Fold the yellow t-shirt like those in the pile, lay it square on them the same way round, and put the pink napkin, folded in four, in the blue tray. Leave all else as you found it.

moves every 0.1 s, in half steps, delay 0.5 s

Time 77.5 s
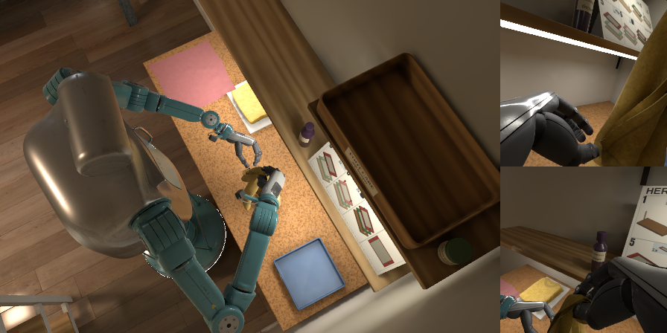C573 R510814342464579550577494564000t516545622i525554625m504555624e483799237 L501871370523557421403509478017t515469625i521438625m504437625e401820414

Lt500503500i500497500m500498500
Lt500505500i500495500m500496500
Lt500504500
hold
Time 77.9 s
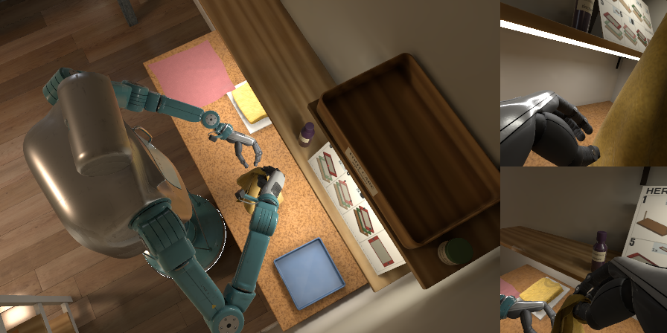C573 R510814342464579550577494564000t516545622i525554625m504555624e483799237 L501871370523558421403509478020t515470624i521436625m504435625e401820414

L500500502t500502500i500498500m500498500
L499496506t500502500m500498500
L497492512t500502500i500498500m500497500
L494486519t500503500i500498500
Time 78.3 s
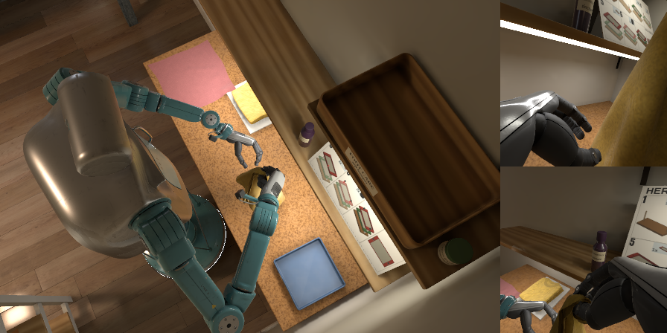C573 R510814342464579550577494564000t516545622i525554625m504555624e483799237 L501871370523558421403509478028t515475624i521432625m504432625e401820414

L492482525i500498500m500498500
L492480527t500503500i500497500m500498500
L492478527m500498500
L492480529t500503500i500497500m500497500e489486530
